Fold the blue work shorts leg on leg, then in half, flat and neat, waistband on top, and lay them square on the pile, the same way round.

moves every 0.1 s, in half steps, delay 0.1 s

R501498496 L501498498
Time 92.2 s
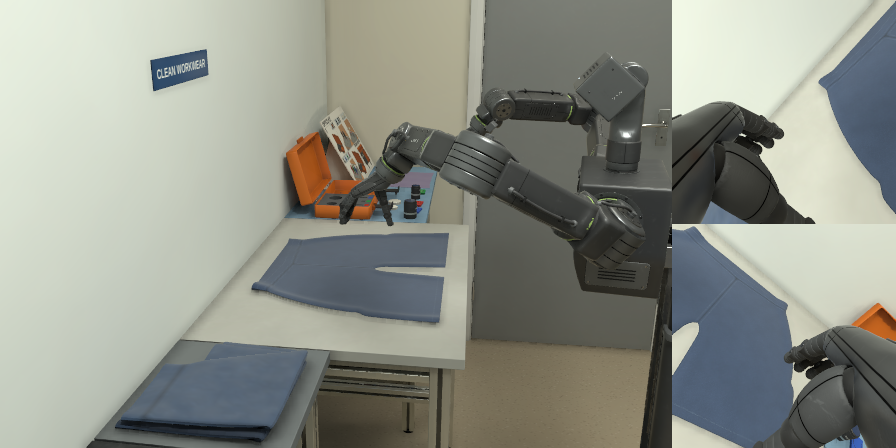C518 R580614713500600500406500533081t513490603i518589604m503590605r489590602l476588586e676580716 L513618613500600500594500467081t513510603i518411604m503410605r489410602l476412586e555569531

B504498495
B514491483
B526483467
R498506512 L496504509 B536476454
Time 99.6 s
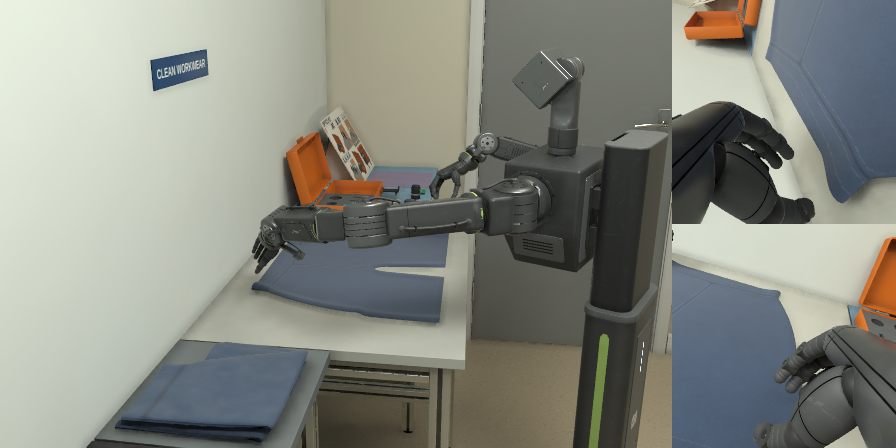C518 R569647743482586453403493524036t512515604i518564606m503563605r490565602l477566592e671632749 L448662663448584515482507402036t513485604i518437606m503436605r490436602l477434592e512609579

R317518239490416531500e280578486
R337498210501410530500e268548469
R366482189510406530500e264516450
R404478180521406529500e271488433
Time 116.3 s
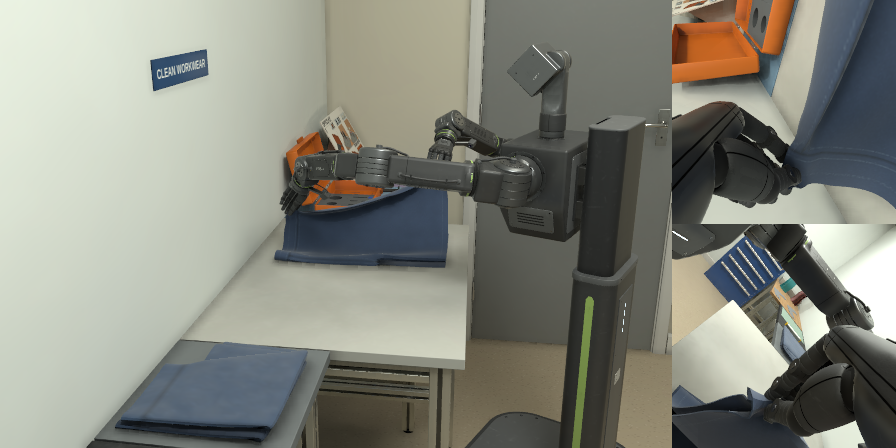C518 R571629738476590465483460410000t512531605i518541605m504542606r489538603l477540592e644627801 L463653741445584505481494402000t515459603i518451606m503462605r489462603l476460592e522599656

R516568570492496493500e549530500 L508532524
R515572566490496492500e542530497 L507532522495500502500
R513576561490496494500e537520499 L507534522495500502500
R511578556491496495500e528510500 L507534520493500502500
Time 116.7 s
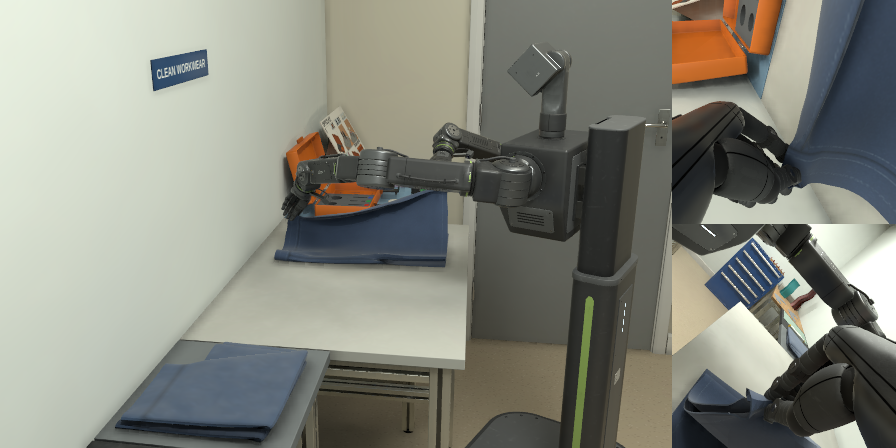C518 R573640749481589459483456412000t512531605i518541605m504542606r489538603l477540592e652631800 L463658745445583502481490402000t515459603i518451606m503462605r489462603l476460592e522602661

R511578549491496495500e522512498 L507532520
R509576542492496493500e513518494 L507532516495500502500
R508574535492496493500e508516495 L506530513495500502500t503471480
R506570528e503508497 L505528510
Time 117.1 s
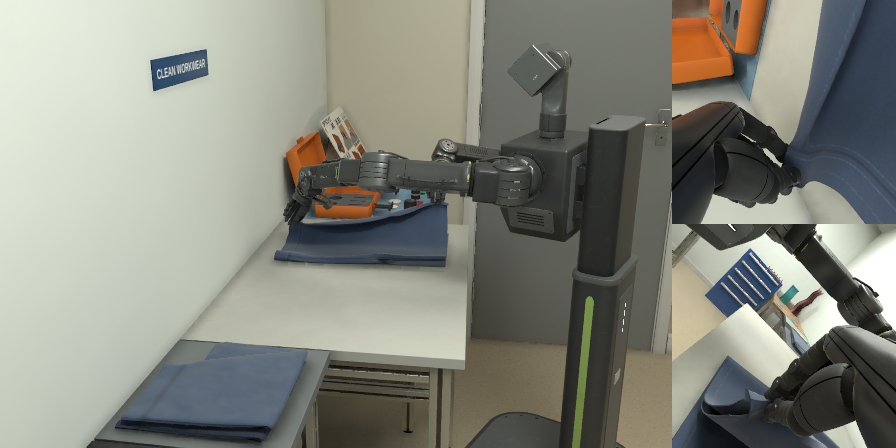C518 R574651755484588455484452414000t512531605i518541605m504542606r489538603l477540592e655634800 L464663748444583500482487403000t515459603i518451606m503462605r489462603l476460592e524605666

R506562524495498496500e501510496 L505526510496500500500
R504554519495498496500e497508497 L503522508
R504546512e495510496 L504516506497500501500
R503534508496498499500e493512495 L504514501
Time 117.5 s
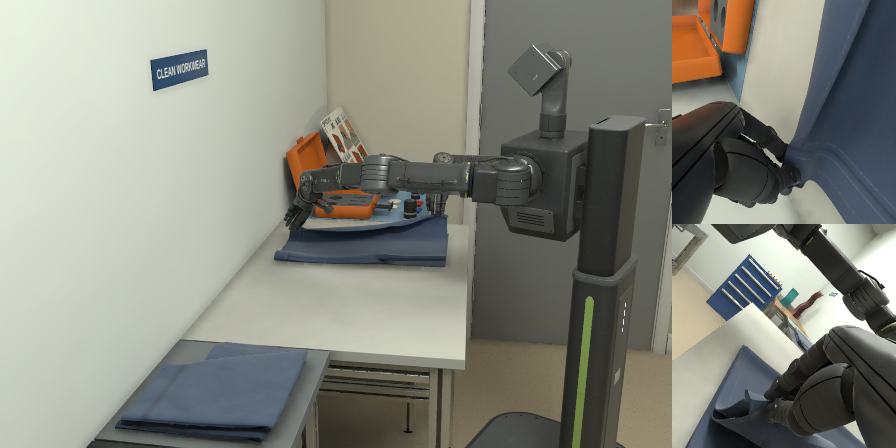C518 R575661758487586451484450415000t512531605i518541605m504542606r489538603l477540592e656635799 L464667750444583498482485403000t515459603i518451606m503462605r489462603l476460592e525607670

R502526505 L504510501
hold
hold
R503502499
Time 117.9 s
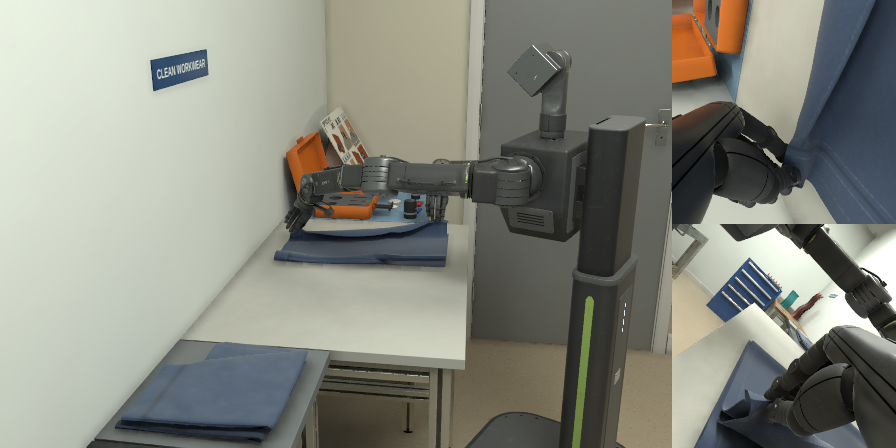C518 R575664759487586451484449415000t512531605i518541605m504542606r489538603l477540592e655636799 L464668750444583498482485403000t515459603i518451606m503462605r489462603l476460592e525608671

hold
hold
L503498497498500499500
hold
hold
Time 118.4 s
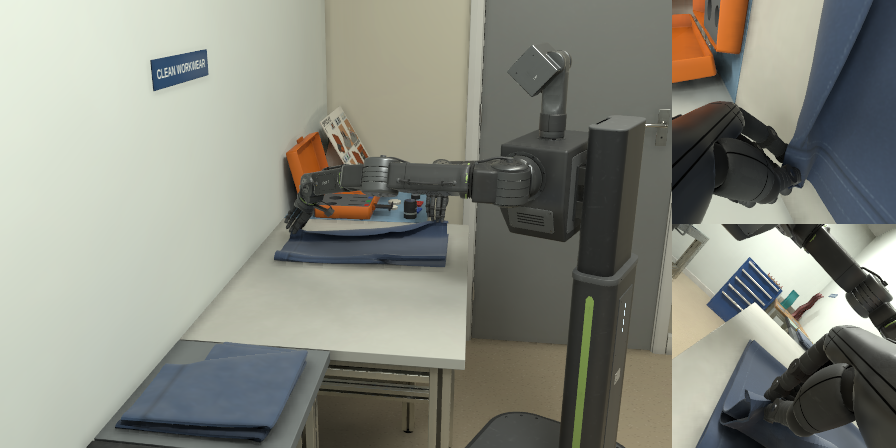C518 R575664759487586451484449415000t512531605i518541605m504542606r489538603l477540592e656636799 L464668750444583497482484403000t515459603i518451606m503462605r489462603l476460592e525608671

hold
hold
hold
R499498497 L501500496
L500500494
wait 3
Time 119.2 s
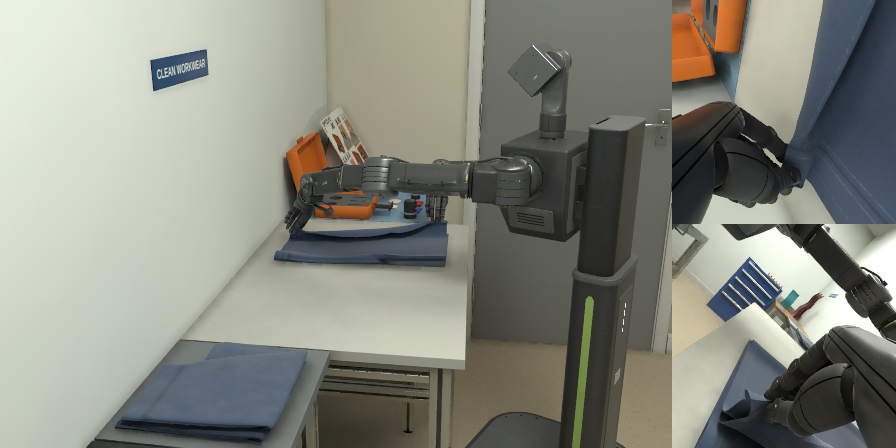C518 R575664759487586451484449415000t512531605i518541605m504542606r489538603l477540592e655636799 L464669749444583497482484403000t515459603i518451606m503462605r489462603l476460592e525608671

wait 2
R498482482502502501500 L501484487
R496464466506502502500 L499470476
R494442448509504505500 L497458464
R492428437510504506500 L497452458502500501500
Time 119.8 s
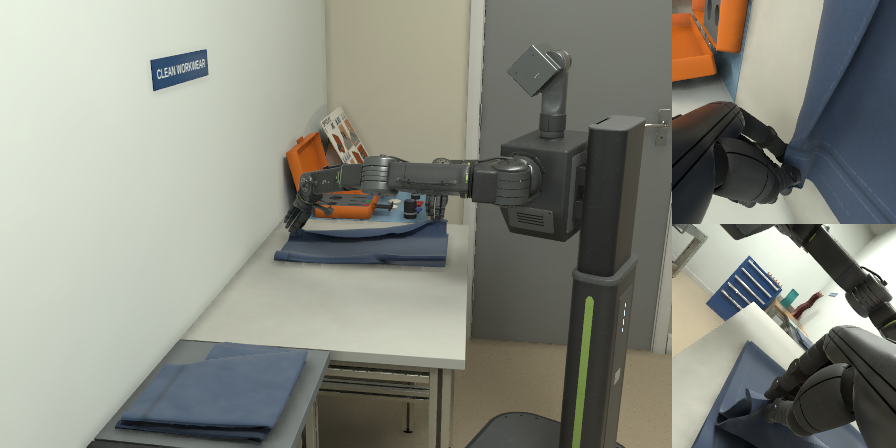C518 R574661756486587452484451415000t512531605i518541605m504542606r489538603l477540592e655635799 L464666748444583497482484403000t515459603i518451606m503462605r489462603l476460592e524606667

R489420427512504507500 L496448455504500500500e490464449
R488414420515504506500 L493446452507500498500e488470446
R486410413517504506500 L492446448508500497500e489472444
R486408407517504506500 L491444445510500497500e491474439
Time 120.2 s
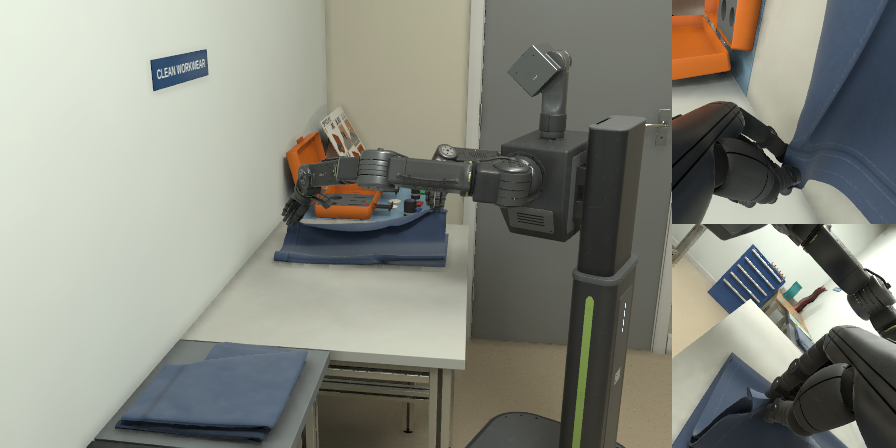C518 R572649745482590460483457411000t512531605i518541605m504542606r489538603l477540592e651630801 L463658741444583499482487403000t515459603i518451606m503462605r489462603l476460592e522600658

R487406401516504508500 L491444441510500497500
R486406398516504508500 L491444439509500499500
R486408398516504508500e416432491 L491446439509500499500
R484410397516504508500 L491452439507502498500
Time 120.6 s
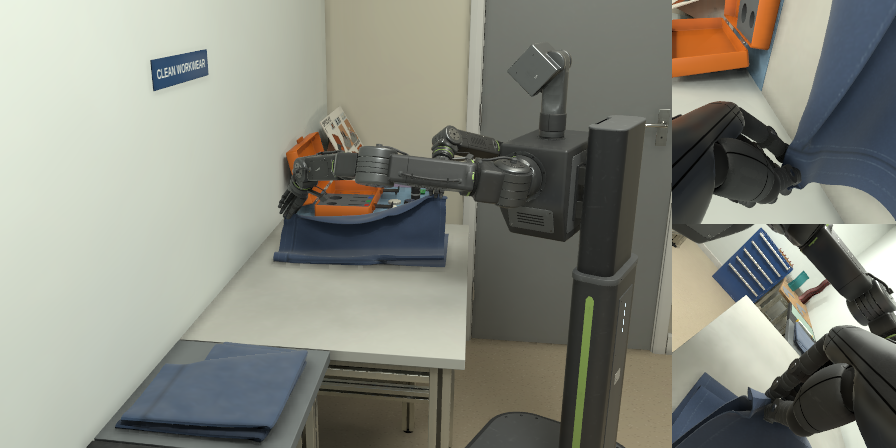C518 R569632728478593470483466407000t512531605i518541605m504542606r489538603l477540592e640621801 L461649731445583504482492402000t515459603i518451606m503462605r489462603l476460592e521596647

R484414397516504508500 L490456443508502497500
R486420398514504508500 L491460445508500497500
R487430405512502507500 L493466450507500498500
R489440412510502506500 L493470457506500500500
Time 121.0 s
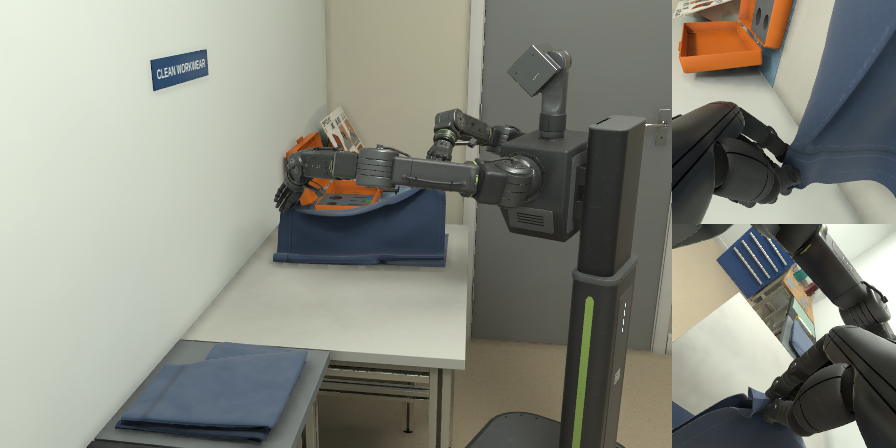C518 R566621714474594478482473405000t512531605i518541605m504542606r489538603l477540592e626609796 L459643723446584507481496402000t515459603i518451606m503462605r489462603l476460592e521595638

R490450421509502505500 L497476464504500500500
R490458430509502505500e446440462 L496480471504500500500
R494468442 L499486476
R496476455 L502490484503500499500
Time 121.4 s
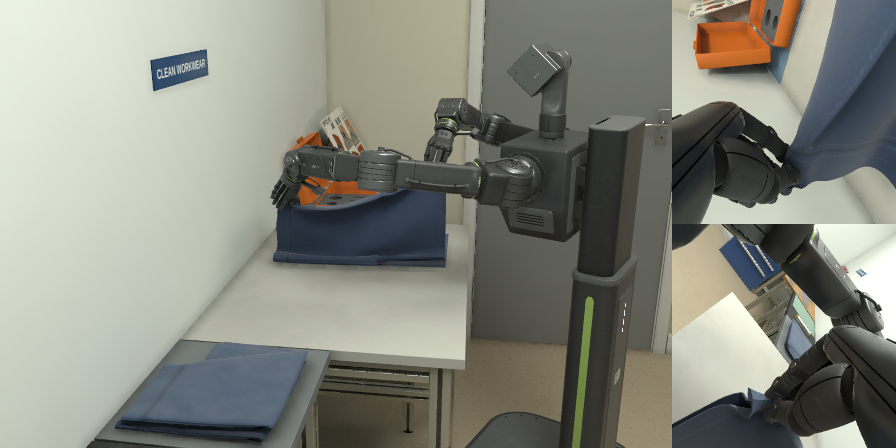C518 R564613702472594484482478404000t512532605i518541605m504542606r489538603l477540592e616599790 L458639717446584510481499402000t515459603i518451606m503462605r489462603l476460592e522595633

R498486471502500501500
hold
L503496499
hold
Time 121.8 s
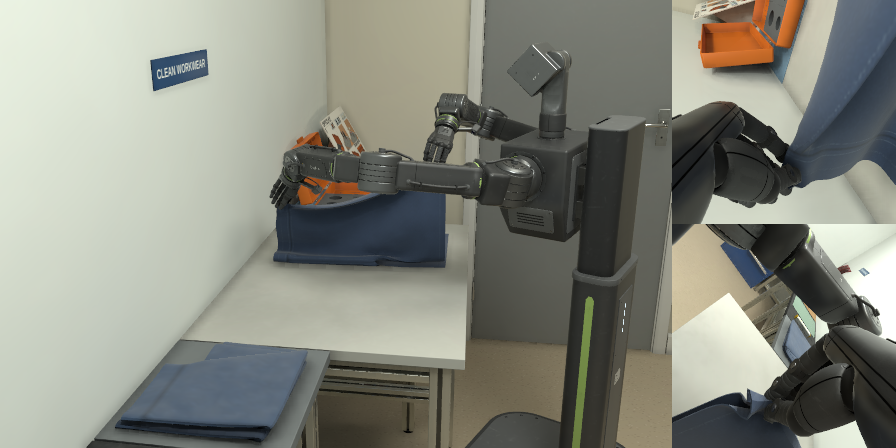C518 R563611697471595485482479404000t512532605i518541605m504542606r489538603l477540592e613596788 L458639716447584510481500402000t515459603i518451606m503463605r489462603l476460592e522595632

hold
hold
hold
L504498501
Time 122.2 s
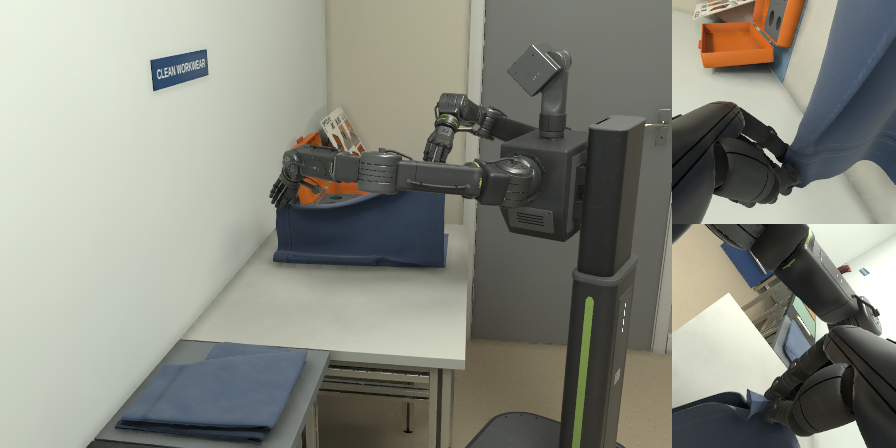C518 R563611697471595485482479404000t512532605i518541605m504542606r489538603l477540592e613596788 L458638716447584510481500402000t515459603i518451606m503463605r489462603l476460592e522595632

R506498502 L505498504
hold
hold
hold
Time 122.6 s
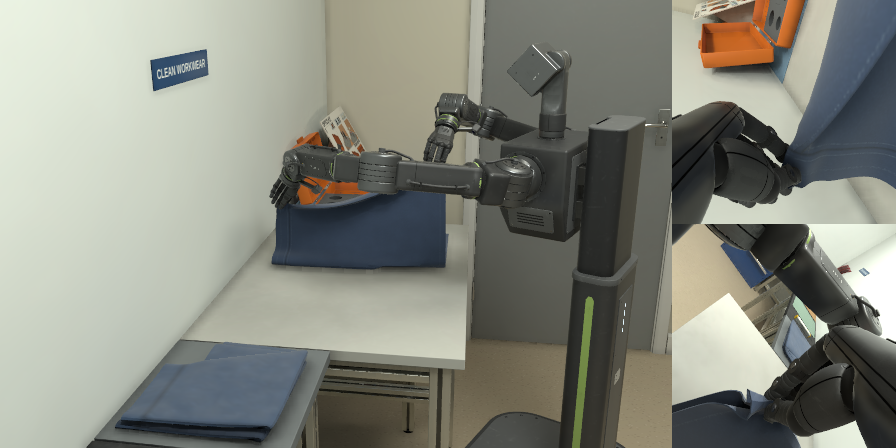C518 R563611698471595485482479404000t512532605i518541605m504542606r489538603l477540592e613596788 L458639716447584510481500402000t515459603i518451606m503463605r489462603l476460592e522595632

hold
hold
hold
hold
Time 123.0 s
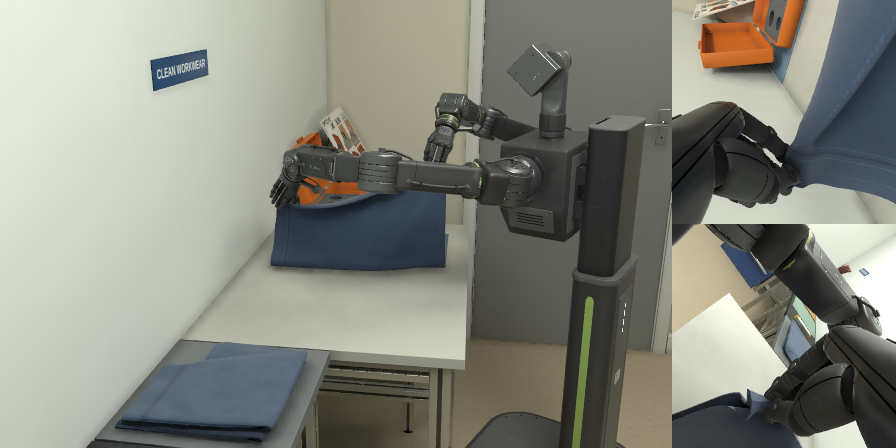C518 R563611698471595485482479404000t512532605i518541605m504542606r489538603l477540592e613596788 L458639716447584510481500402000t515459603i518451606m503463605r489462603l476460592e522595632

hold
hold
hold
hold
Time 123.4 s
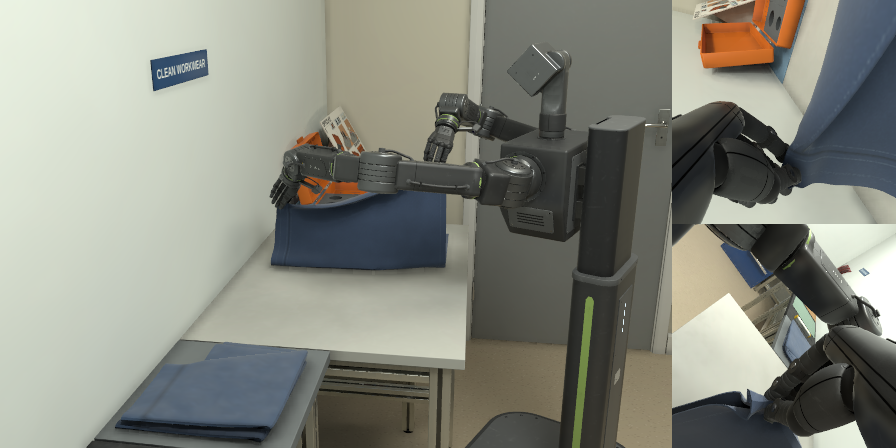C518 R563611698471595485482479404000t512532605i518541605m504542606r489538603l477540592e613596788 L458639716447584510481500402000t515459603i518451606m503463605r489462603l476460592e522595632

hold
hold
hold
hold
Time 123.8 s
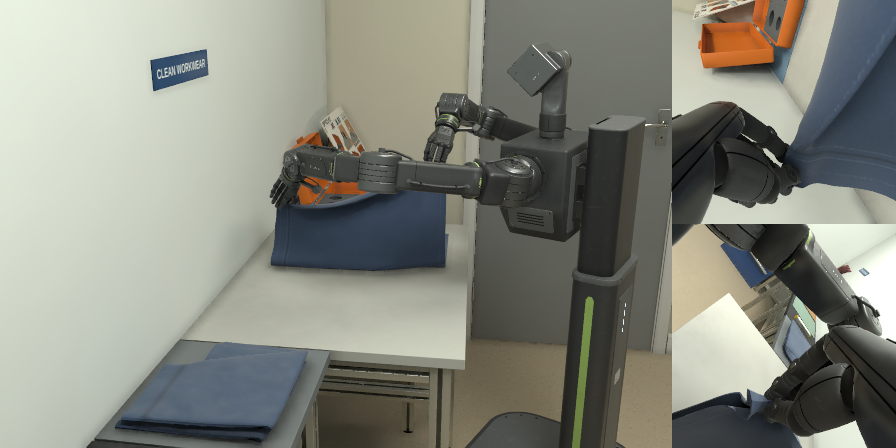C518 R563611698471595485482479404000t512532605i518541605m504542606r489538603l477540592e613596788 L458639716447584510481500402000t515459603i518451606m503463605r489462603l476460592e522595632

hold
hold
hold
hold
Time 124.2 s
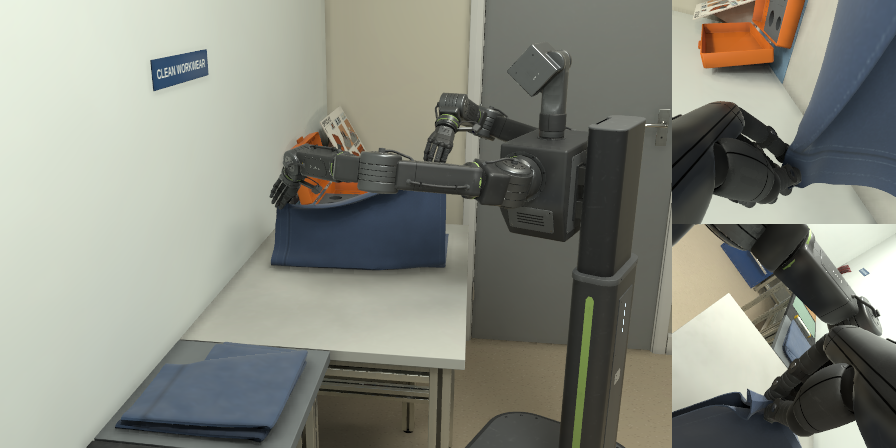C518 R563611698471595485482479404000t512532605i518541605m504542606r489538603l477540592e613596788 L458639716447584510481500402000t515459603i518451606m503463605r489462603l476460592e522595632

hold
hold
hold
hold
R504502506 L503498503
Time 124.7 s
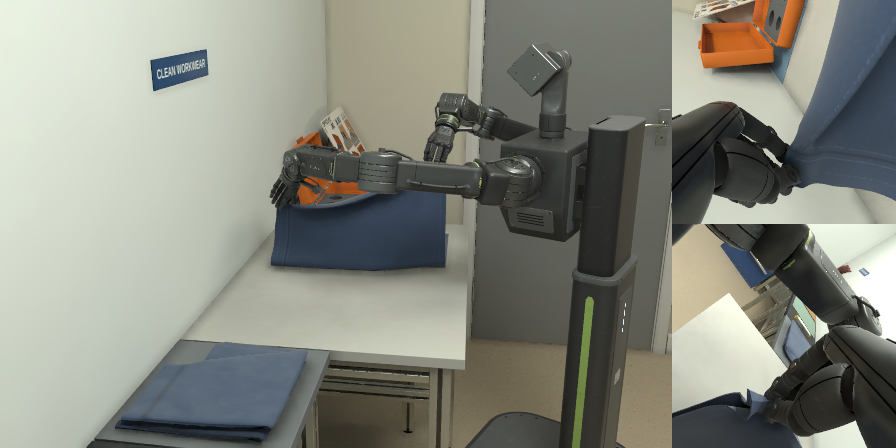C518 R563611698471595485482479404000t512532605i518541605m504542606r489538603l477540592e613596788 L458639716447584510481500402000t515459603i518451606m503463605r489462603l476460592e522595632

R506508511 L504500506
R508514518497500501500 L505504510497500501500
R508520524494500500500 L506506513
R507526531494500498500 L507508516497500501500
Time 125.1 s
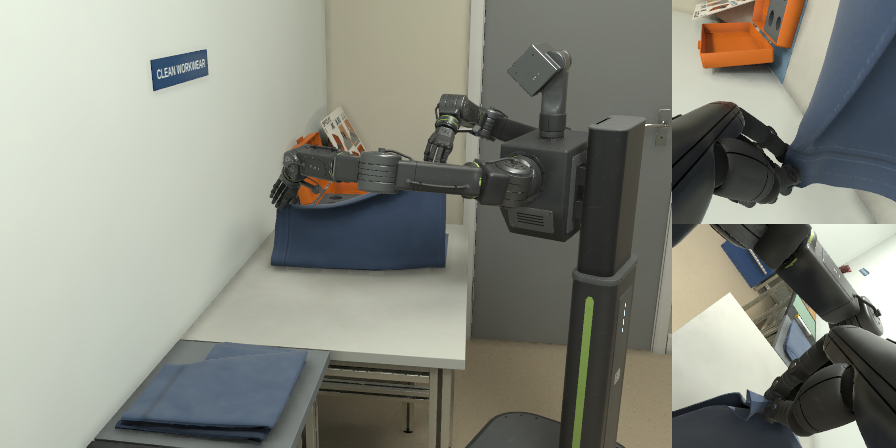C518 R564612699471594484482478404000t512532605i518541605m504542606r489538603l477540592e615599790 L458639717446584510481499402000t515459603i518451606m503463605r489462603l476460592e522595633

R510532536493498497500 L508510518497500501500
R510536540493498497500 L509514521496500500500e498496527
R511540543491498496500 L508516523495500502500
R514544548491498495500 L507516526495500502500
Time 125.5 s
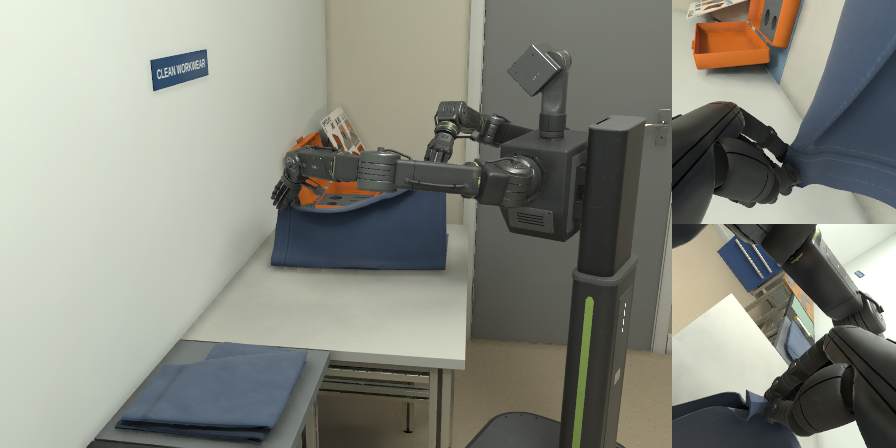C518 R565617705473594480482474405000t512532605i518541605m504542606r489538603l477540592e621606794 L459641720446584508481498402000t515459603i518451606m503463605r489462603l476460592e522595636

R514548553491498495500 L508520529495500502500
R515554557491498495500 L509522531496500500500
R513558561489498496500 L510526534495500502500
R514560563489498496500 L510528534495500502500
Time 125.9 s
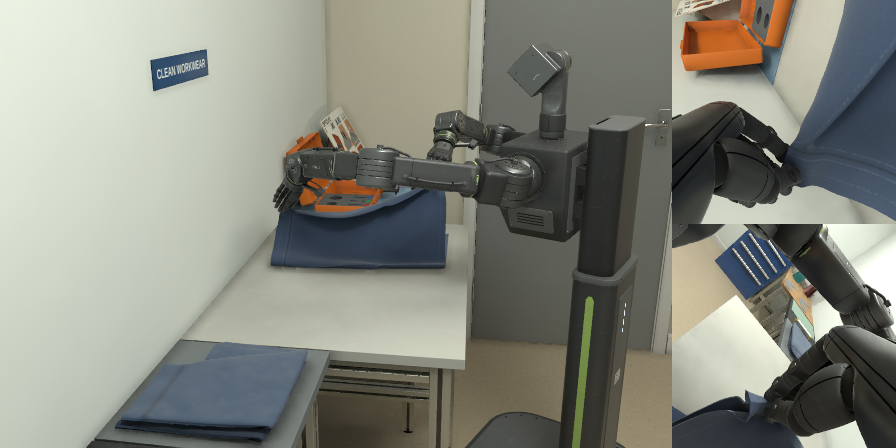C518 R567627714476593474482469407000t512532605i518541605m504542606r489538603l477540592e629616798 L459645725446584506481494402000t515459603i518451606m503463605r489462603l476460592e521596641

R514562563489498496500e563552515 L510530534495500502500
R514562563489498496500e563544514 L511532532493500502500
R513562561489498496500e555546506 L509532531
R513562561489498496500e554544504 L509532531495500502500
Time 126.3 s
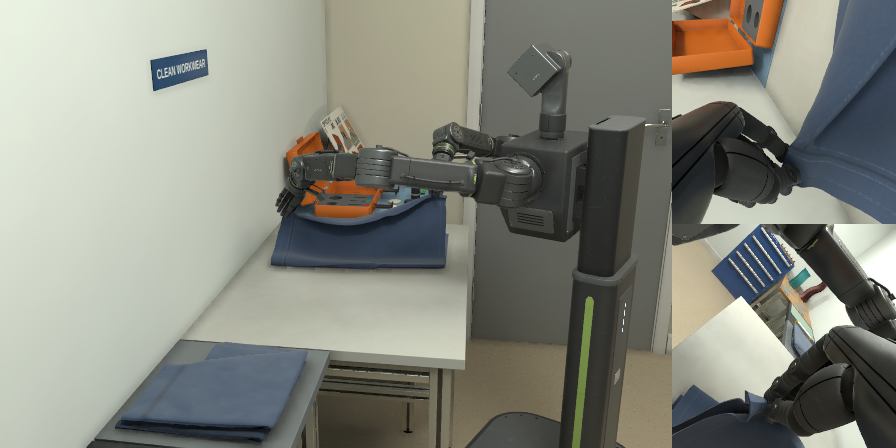C518 R568635723478592468483464408000t512532605i518541605m504542606r489538603l477540592e639624800 L460650730445583503481491402000t515459603i518451606m503463605r489462603l476460592e521597647

R514562559490498494500 L509534531495500502500
R515560557490496494500 L508532529495500502500
R512556552489496496500 L509532527496500500500
R512550547491498496500 L507528522496500500500
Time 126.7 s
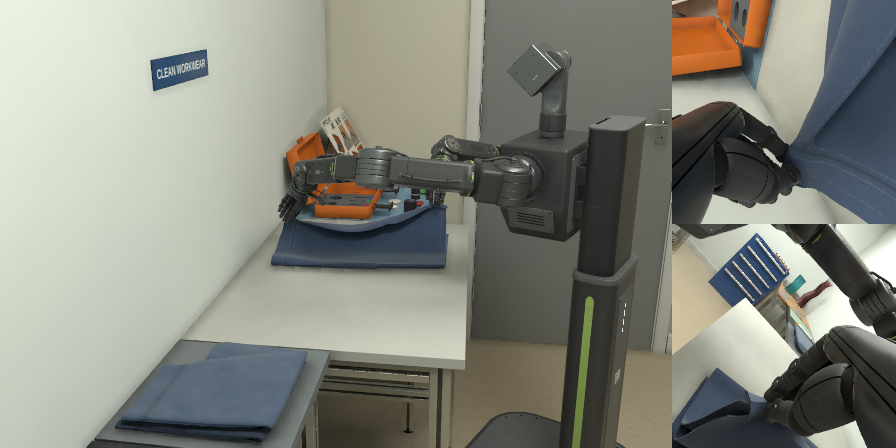C518 R570645732481590462483458411000t512532605i518541605m504542606r489538603l477540592e647630800 L461655735444583501481488402000t515459603i518451606m503463605r489462603l476460592e521599653

R508544540493498497500 L507526520496500500500
R507534531494498498500 L506518513
R507524522 L505514508497500501500
L505508504
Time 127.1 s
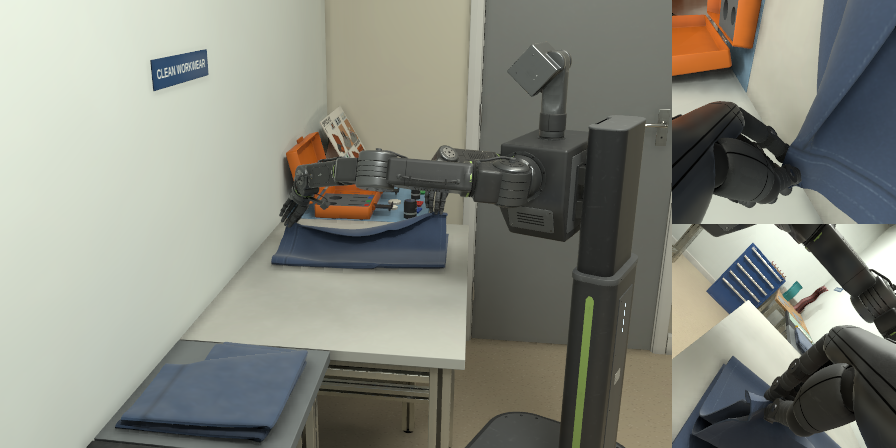C518 R571653739483589457484454413000t512532605i518541605m504542606r489538603l477540592e650634799 L462660738444583499482486403000t515459603i518451606m503463605r489462603l476460592e522601657

L504502501
hold
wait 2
R501500498498500499500
R503502503 L504500501
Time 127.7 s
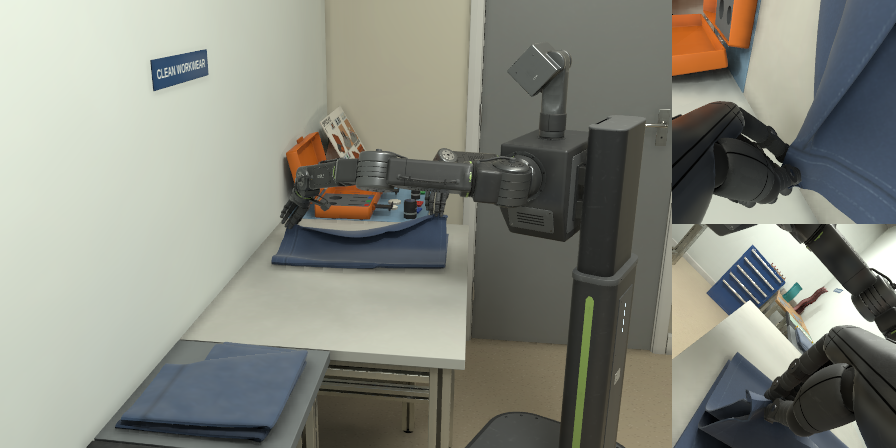C518 R572653740483589457484454413000t512532605i518541605m504542606r489538603l477540592e651634799 L462661738444583498482485403000t515459603i518451606m503463605r489462603l476460592e522602658

R504506512 L504504506
R505512521496500499500 L505508510498500499500
R506518528496498499500 L507510516497500501500
R509522533494498498500 L507512520497500501500
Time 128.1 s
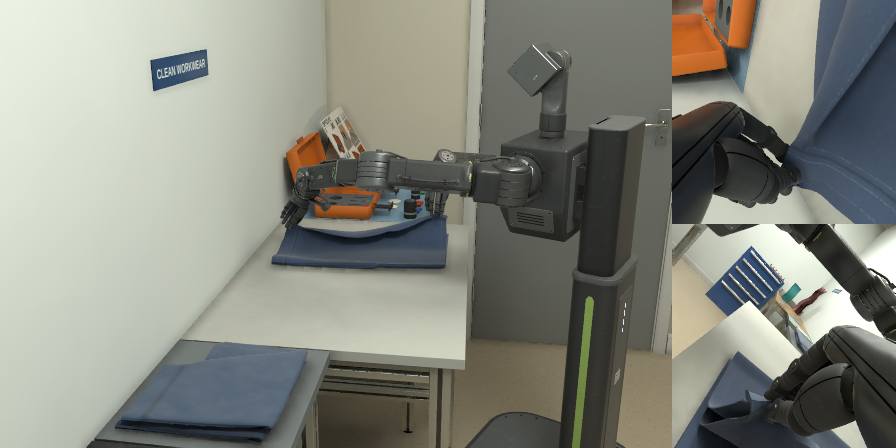C518 R572655743484588455483453413000t512532605i518541605m504542606r489538603l477540592e652635799 L462662740444583498481485403000t515459603i518451606m503463605r489462603l476460592e522602660

R511524538 L507514522497500501500
R510524540494498498500 L508516524497500501500
R509526542494498498500 L508516524497500501500
R509524542494498498500e507506498 L508514524497500501500
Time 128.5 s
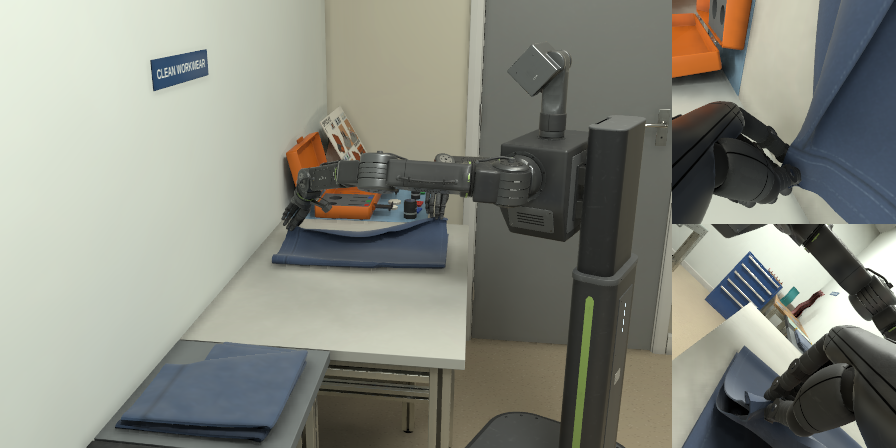C518 R573659749485587452484450415000t512532605i518541605m504542606r489538603l477540592e654636799 L463664744444583496482483403000t515459603i518451606m503463605r489462603l476460592e523605665

R510524540494500498500e506502500 L507516522497500501500
R510522536 L507514520497500501500
R509520531496498499500 L506510517497500501500
R506514524 L506508513
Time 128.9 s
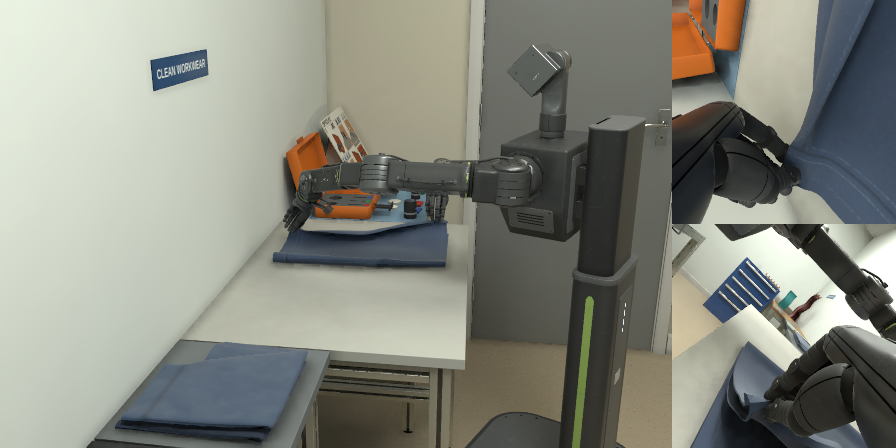C518 R574663754486585450484448416000t512532605i518541605m504542606r489538603l477540592e655637799 L464667747444582495482482403000t515459603i518451606m503463605r489462603l476460592e525607669

hold
R502502505500500500500
R502500501
hold
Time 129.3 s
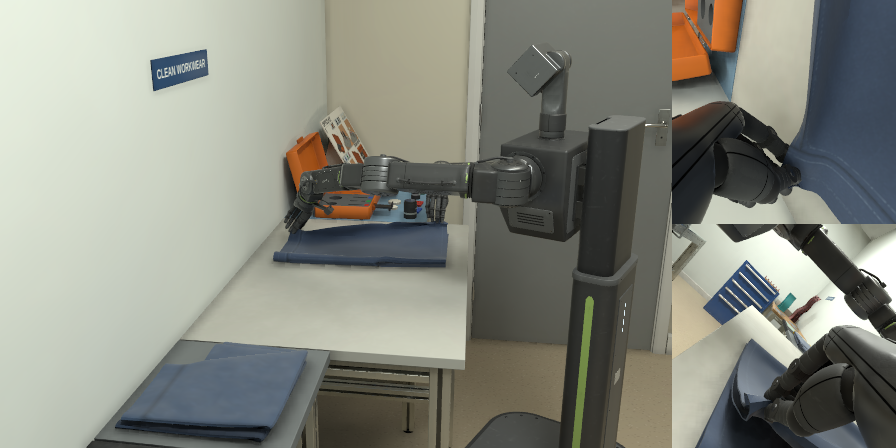C518 R575664757487585449484447417000t512532605i518541605m504542606r489538603l477540592e655637798 L464668749443582495482481404000t515459603i518451606m503463605r489462603l476460592e525608671

hold
hold
hold
R499498497 L502498494
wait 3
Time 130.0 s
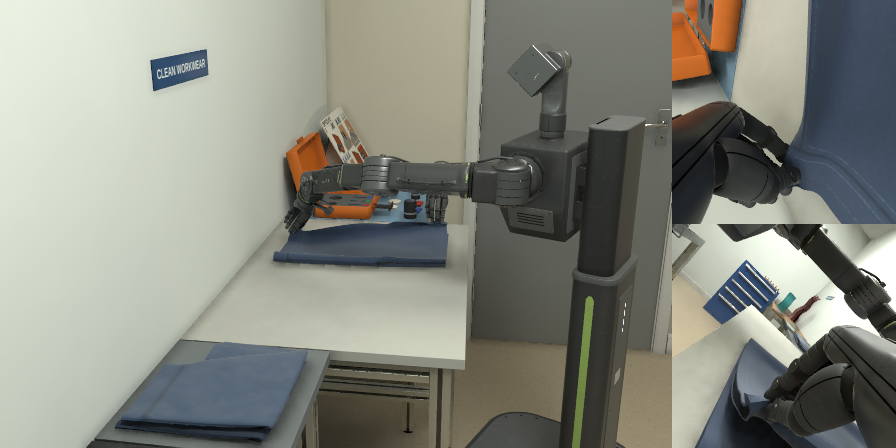C518 R575664757487585449484447417000t512532605i518541605m504542606r489538603l477540592e655637798 L464668748443582495482481404000t515459603i518451606m503463605r489462603l476460592e525608670

hold
R501506498498500499500 L503502499
R502512501 L503504499
R502520501496498499500 L502508501498500499500
R501524503496498499500 L502512501497500501500
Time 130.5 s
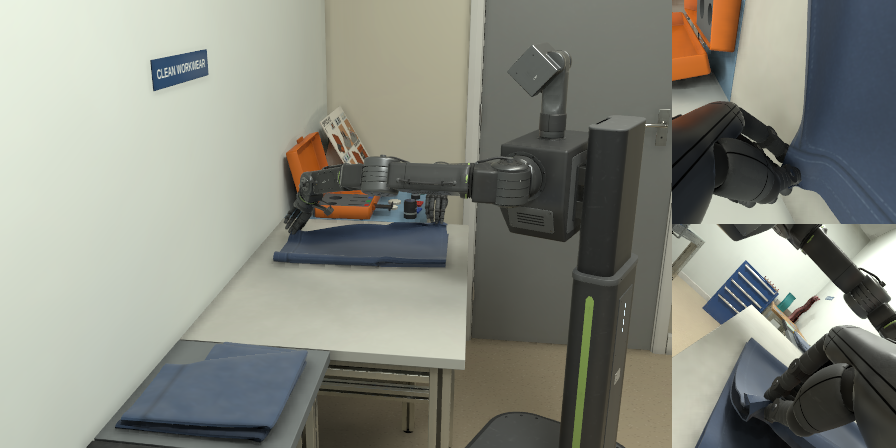C518 R575666757487584448484446417000t512532605i518541605m504542606r489538603l477540592e655638798 L464669748443582495482481404000t515459603i518451606m503463605r489462603l476460592e525608671

R501526503496498499500 L502514501
R501526503496498499500 L503514499497500501500
R499524502 L504512500
R500520500496498499500 L504510500
